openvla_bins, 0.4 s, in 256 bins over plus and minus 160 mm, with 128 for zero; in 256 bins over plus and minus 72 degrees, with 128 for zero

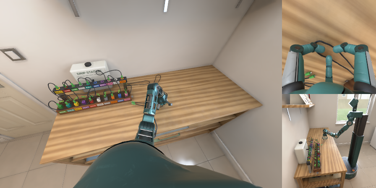R 152 98 806, 0 64 77, -98 14 -11, 25, tips 0 -21 136, 18 10 136, -18 10 136. Base. Camera 708, 0 -64 -77

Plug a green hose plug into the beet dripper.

133 142 139 128 127 126 43 128 128 128 128 128 128 128 128 128 128 128 128
